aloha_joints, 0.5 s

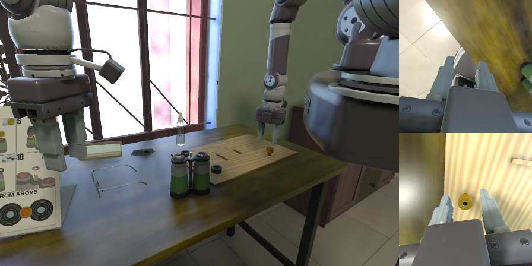R joints 38 35 47 100 -18 -2 -103, 278 -357 79, 0 2 -100, 99 -12 0, 44. L joints 14 31 26 88 1 35 0, 466 290 226, -1 -1 -100, 26 -97 0, 36. Torso joints 785. Base. Camera 133 481 382, 44 -84 -33, -88 -47 3
[0.248, 0.548, 0.446, 1.535, 0.009, 0.617, 0.007, 0.38, 0.668, 0.618, 0.821, 1.750, -0.321, -0.041, -1.793, 0.47, 0.785, 0.000, 0.000, 0.000]

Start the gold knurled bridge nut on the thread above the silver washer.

[0.248, 0.548, 0.447, 1.535, 0.008, 0.617, 0.008, 0.38, 0.755, 0.661, 0.842, 1.655, -0.390, -0.008, -1.861, 0.47, 0.786, 0.000, 0.000, 0.000]
